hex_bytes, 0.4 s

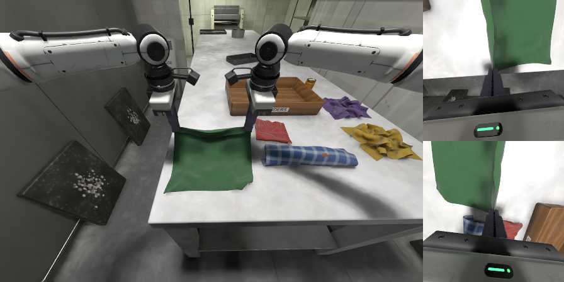R 131 321 394, 0 99 17, -1 -17 99, 2. L -127 321 392, 0 99 17, 1 17 -99, 2. Base. Head 0 45. Camera 428, 0 71 71, 100 0 0

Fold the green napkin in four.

7F986F81D800800800FFF7FA79182A800800800FFF800800800800800
